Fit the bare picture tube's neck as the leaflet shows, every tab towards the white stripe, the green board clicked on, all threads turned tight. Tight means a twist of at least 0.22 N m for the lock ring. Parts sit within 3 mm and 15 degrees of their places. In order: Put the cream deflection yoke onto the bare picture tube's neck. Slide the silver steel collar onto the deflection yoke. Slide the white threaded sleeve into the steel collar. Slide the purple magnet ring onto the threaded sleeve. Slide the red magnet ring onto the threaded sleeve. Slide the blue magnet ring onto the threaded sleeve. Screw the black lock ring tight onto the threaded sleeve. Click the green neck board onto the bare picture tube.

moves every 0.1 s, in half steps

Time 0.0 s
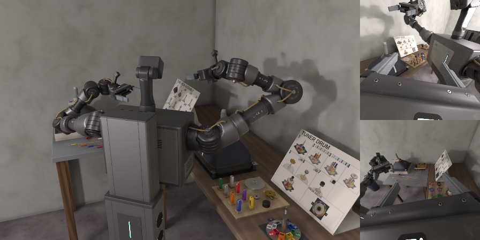C522 R523590632450529582584492554110e613595571 L445619643582507443443510418110e344659652

hold
R500496500 L500496500
R500490500e500490500 L500490500e500490500
R500478500e500478500 L500480500e499478498
R499468498e500466500 L499468498e499466498
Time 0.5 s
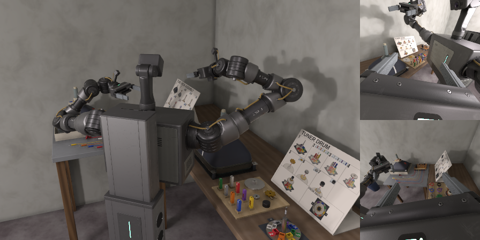C522 R523587632450529582584492554110e613593572 L445616643582507443443509418110e344657652

R499458498e500460500 L499458498e500458500
R500450500e498454501 L500450500e503454503
R500444500e498450501 L500444500e504452505
R500450500e500452500 L500450500e501454502
R500454500e500454500 L500454500e500454500
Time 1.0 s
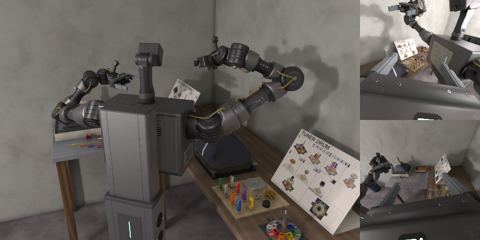C522 R523574632450529582584492554110e612581572 L445604643582507443443510419110e344646653

R500456500e500456500 L500454500e500454500
R500454500e500456500 L500454500e501454502
R500458500e500458500 L500458500e500458500
R500460500e502460499 L500460500e499460498
R500458500e500458500 L500458500e500458500
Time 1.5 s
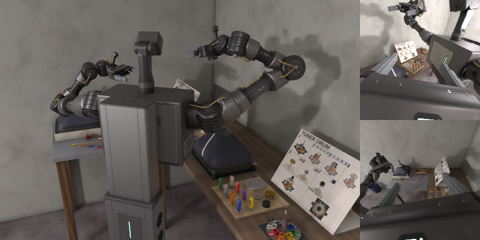C522 R523563632450529582584492554110e612570572 L445592643582507443443509418110e344635653

R501458497e500458500 L500458500e500458500
R499458498e500458500 L500458500e500458500
R500460500e500458500 L500458500e500458500
R500458500e500458500 L500458500e500458500
R500458500e500458500 L500458500e500458500
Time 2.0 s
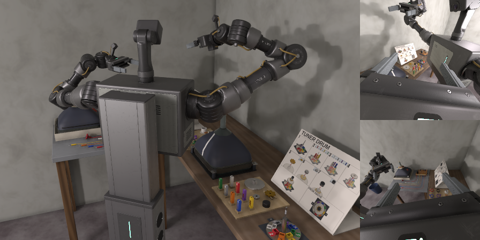C522 R523552632450529582584492554110e612559572 L445581643582507443443509418110e345624653

R500456500e500458500 L499458498e500458500
R500460500e500460500 L499460498e499460498
R500460500e500460500 L500460500e500458500
R500460500e500460500 L500460500e500458500
R500460500e500460500 L500460500e500460500
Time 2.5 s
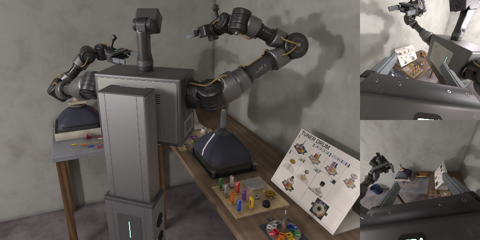C522 R523542632450529582584492554110e612548572 L445571643582507443443509419110e344613653

R500462500e500460500 L500462500e499460498
R499466498e502462499 L500466500e499460496
R499474498e504468499 L500474500e496466495
R502484499e502480499 L502484499e497480497
hold
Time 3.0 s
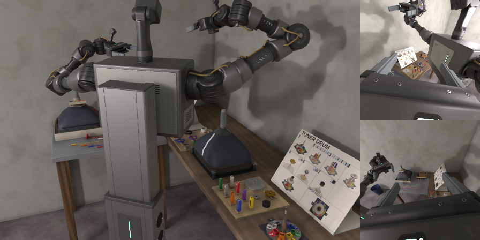C522 R523535631450529582584492554110e613540571 L445564643582507443443510418110e344604652

L500498500
hold
hold
hold
hold
B500500498
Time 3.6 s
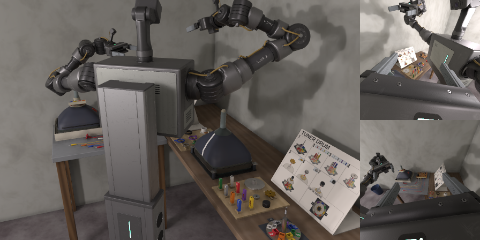C522 R523535632450529582584492554110e613540571 L445564643582507443443509418110e344604652

B500500495
B500500490
B500500485
B500500481
B500500477
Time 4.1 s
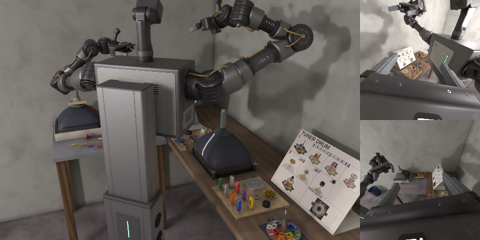C522 R527535629454529584586492550110e613540565 L449564644579507439439509421110e348604657

L502500499 B500500473
B500500469
B500500465
B501500461
R501500497 B501500458
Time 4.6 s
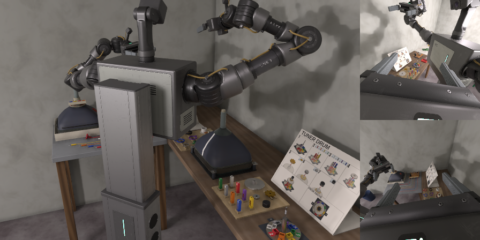C522 R536535620465529589592492539110e614540547 L462564645571507430429510430110e362604670

B500500454
B500500450
L501498497 B500500446
B500500443
B500500440
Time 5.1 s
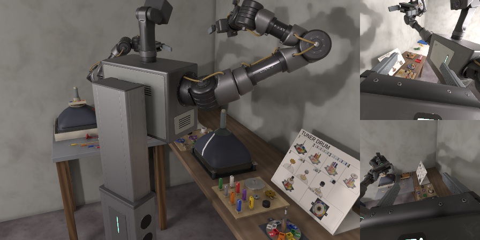C522 R549535604483529594598492520110e612540519 L481564644556507417417509445110e387604687

B501500437
B501500434
B501500430
B500500427
B500500425
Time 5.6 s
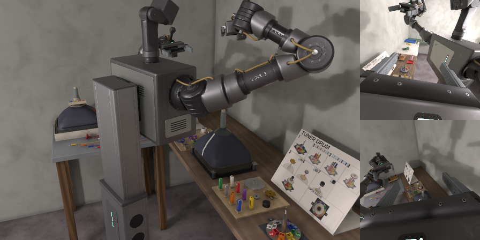C522 R561535581508529595600492495110e600540484 L505564637533507406406509468110e424604702

B500500424
R499498498 B501500422
L500500500 B501500419
B501500417
R499500498 B500500416
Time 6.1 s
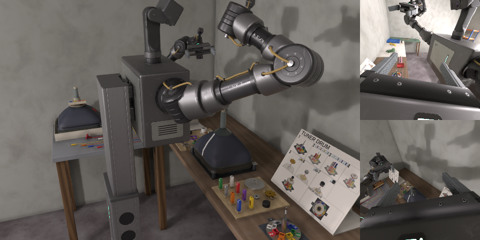C522 R567535552535529589594492466110e575540447 L529564621504507400401509497110e470604707

B500500414
B500500413
B501500412
R500500500 B501500410
B501500411
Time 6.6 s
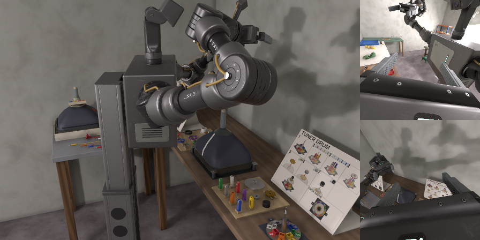C522 R562535519562529573578492438110e537540417 L549564597472507404405509529110e520604697

B500500410
B500500410
B501500411
B501500410
B501500410
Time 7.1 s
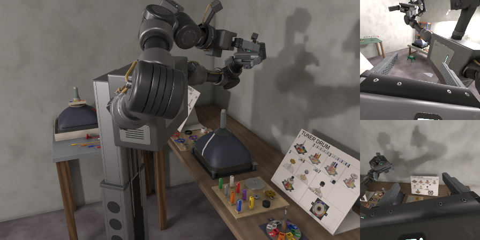C522 R547535488582529549553492416110e490540400 L560564566442507419419509558110e566604671

B500500412
B500500413
B500500414
B501500414
B501500417
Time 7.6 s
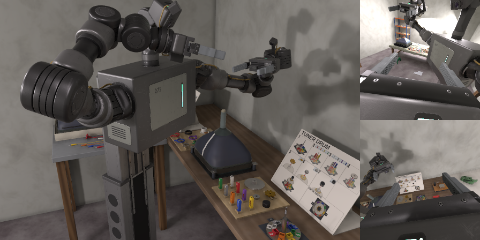C522 R523535465594529520524492403110e442540400 L561564535419507441442510581110e600604632

B501500418
B500500420
B500500422
B501500424
B501500427
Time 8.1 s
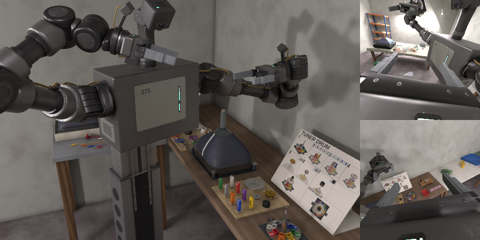C522 R497535452595529493495492400110e400540413 L553564508406507467468510594110e618604589

B500500429
B500500433
B501500435
B501500438
B500500441
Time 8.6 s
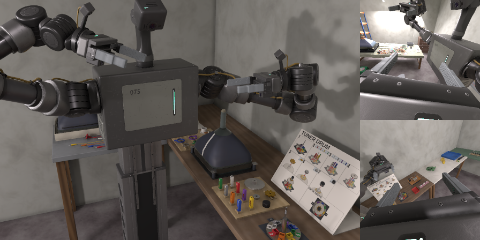C522 R473535447591529470471492405110e368540433 L541564488401507491491509599110e623604550

B500500445
B500500447
B501500452
R503500501 L501500502 B500500455
B500500459
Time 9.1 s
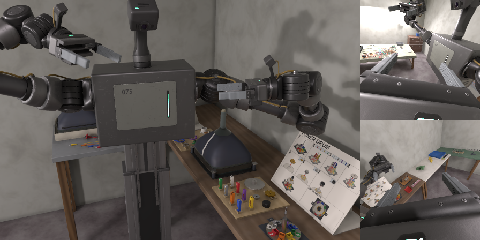C522 R455535447584529454454492412110e348540453 L528564475401507509509509599110e621604520

B500500463
B501500467
B500500471
B500500476
B500500479
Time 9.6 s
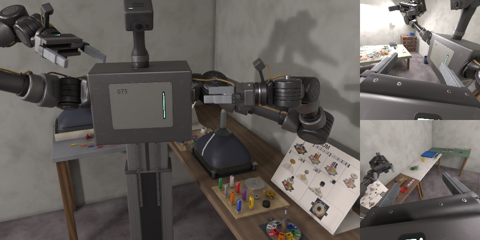C522 R443535449578529445445492417110e338540468 L520564469402507520520509597110e616604502

B500500483
R502500499 L503500501 B500500488
B500500492
hold
B499500502
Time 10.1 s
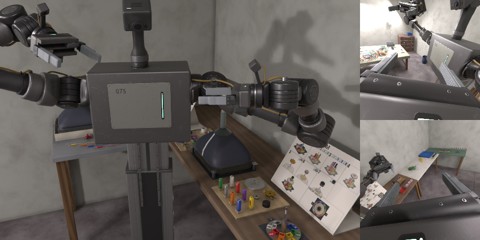C522 R440535449576529442442492419110e335540473 L517564467403507523524509597110e614604496

B496500510
B492500518
B488500526
B484500533
R504498505 L502498506 B481499540
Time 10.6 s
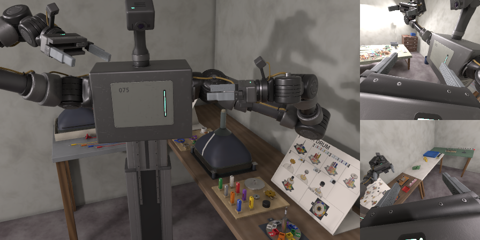C522 R448535453581529449449492414110e340540469 L524564477401507515515509598110e617604511

B478499547
B475499553
L501500502 B472499558
B469498565
B467498569
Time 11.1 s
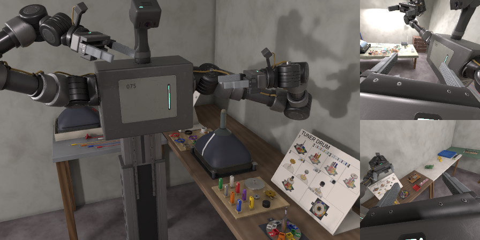C522 R467535466590529467468492405110e357540459 L536564506400507493494509599110e620604557

R499498504 B465498573
L499500503 B463497576
B461497580
R498500501 B460497582
B459497584
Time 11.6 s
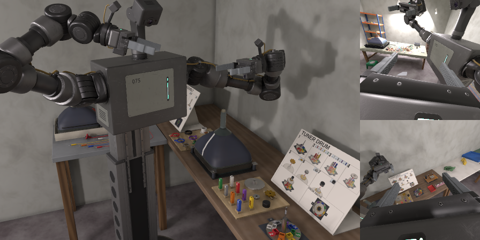C522 R487535490596529494497492400110e384540451 L541564548407507465466509593110e608604620

B459497586
B459496586
B459496585
B460497582
B461497578
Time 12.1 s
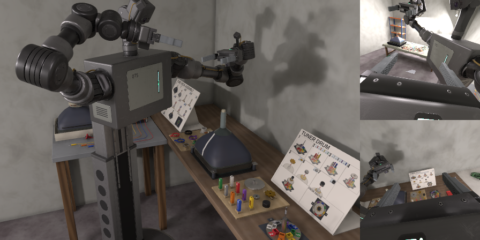C522 R500535522592529525528492404110e414540452 L533564594422507438438510578110e574604682

B462497578
B463497576
B465497572
B468497566
B470498560
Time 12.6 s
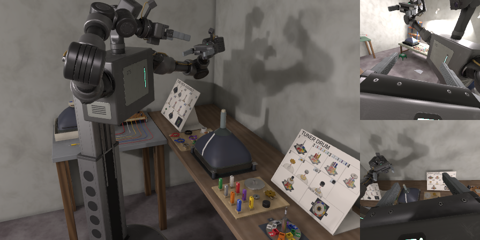C522 R503535551582529549553492416110e439540460 L515564629442507419419510558110e529604726

B473498554
B476498548
B479498544
R501500497 B483498535
B486499529
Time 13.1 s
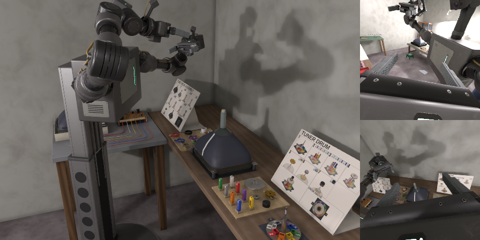C522 R500535568573529561566491425110e453540469 L500564647456507410411510544110e496604747

L503500497 B490499522
B493499515
L502500495
L503500497
R501500497
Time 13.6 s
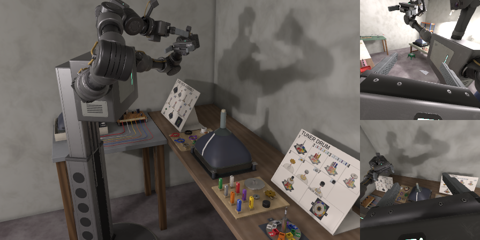C522 R499535571572529564568492427110e456540472 L497564650459507409410510542110e487604750

hold
hold
hold
hold
hold
hold
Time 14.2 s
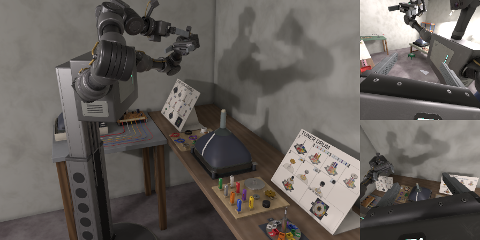C522 R499535571571529564568492428110e456540472 L497564650459507409409510541110e487604751

L500500500501500502500 B500500500
L501500502503500503500
L503502503508498510500
L507502506514496516500
L510504509519494523500
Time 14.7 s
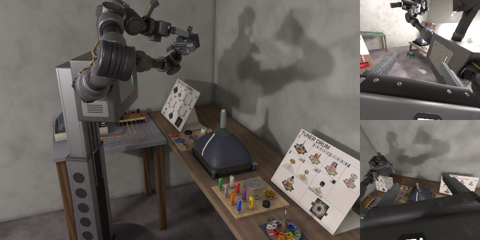C522 R499535571571529564568492428110e456540472 L497565651460509409409501541110e487603751

L512504510524494525497
L512506510527492526500
L512506510527492526495
L512510510529490526500
L513510512529490526500
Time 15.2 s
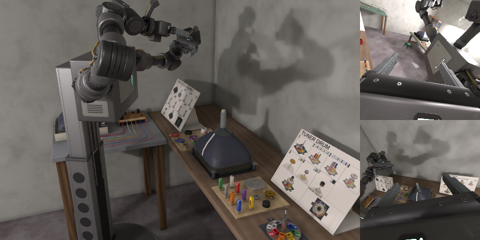C522 R499535571571529564568492428110e456540472 L501566653462521410409471531105e488596752

L513512512530488525500
L513512512530486523500
L513516512530486523500
L515518512529486521496
L515520512531484521500
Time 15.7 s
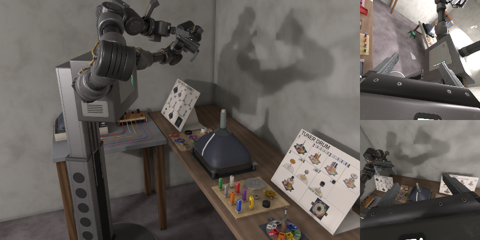C522 R499535571571529564568492428110e456540472 L504570657467537413416447510105e490587752

L513520512532482518495e505460496
L514524514531482516500e496454501
L514526514531482516500e494448507
L514528514531480516500e491448505
L514530514531478514497e491452503
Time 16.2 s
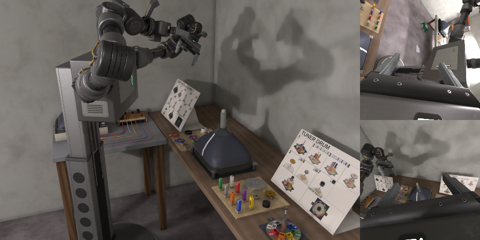C522 R499535571571529564568492428110e456540472 L508576660473555421426435480100e489576753

L514536516532476512500e492456501
L516538515531476510500e496462499
L516540515531476508500e496464499
L516542515530476506500e497466497
L516544515530474506500e495464498
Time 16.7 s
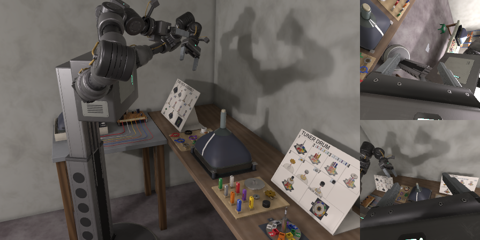C522 R499535571571529564568492428110e456540472 L512586664483573434440439448097e488566753

L514548516529474504496e495468498
L514548516529472502500e497472497
L517552517528472500495e498472494
L517554517528472500500e500472494
L517556517527470499500e501472491
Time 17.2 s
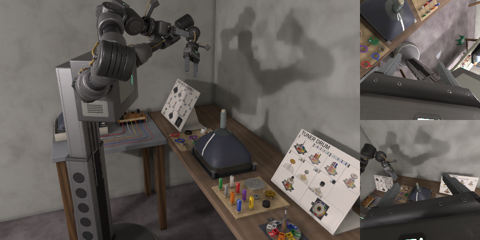C522 R499535571571529564568492428110e456540472 L516599668495587451457454422092e487558752

L517556517526470497500e503472490
L517558517526470495497e506470487
L515562518525470493500e509472484
L516564520524468491500e514472480
L518564519524468489500e520470473
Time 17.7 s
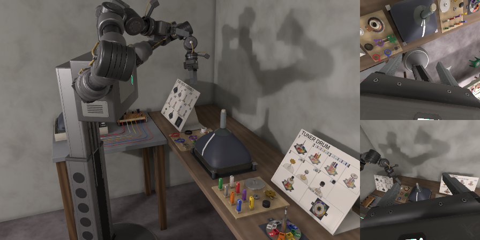C522 R499535571571529564568492428110e456540472 L521615673510596473480475405089e489551748

L518562519523470487500e526470467
L517564517520470486500e534478458
L517564517520470486496e540476451
L514558516519474487500e543484450
L512548515515478488500e541496455
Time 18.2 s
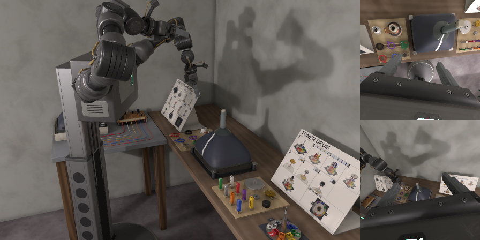C522 R499535571571529564568492428110e456540472 L525631678525597496504495400089e498545737

L508536510509484490500
L505524507506490493500
L504512505505494496500
hold
L500502500502498499500
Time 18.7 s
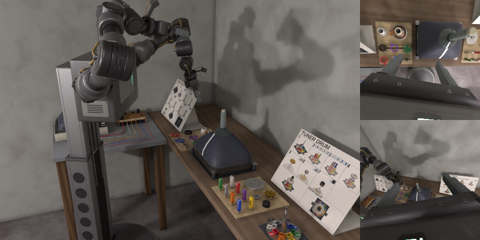C522 R499535571571529564568492428110e456540472 L527637679530595504513500401085e504546731

L500502500
hold
hold
hold
L503512509
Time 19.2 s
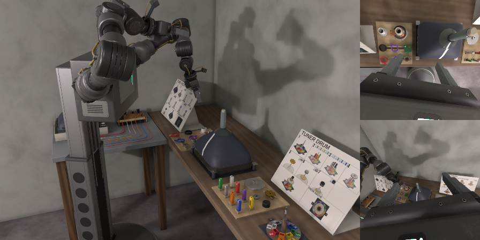C522 R499535571571529564568492428110e456540472 L527638679530595504514500401085e504546731

L509526518500504500497
L518548532498506501500
L525564544499508503500
L529578555499510503500
L531582557501512502495
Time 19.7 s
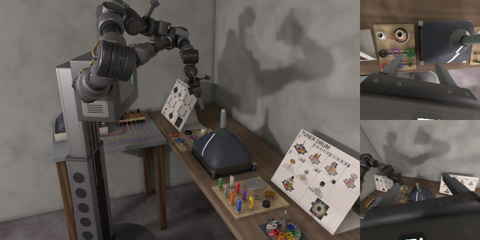C522 R499535571571529564568492428110e456540472 L532653689529596502507500400077e501559740

L532584559501512502500
L531584557499512503500
L531584557498510501500
L530584559500510500495
L532584559501512502500
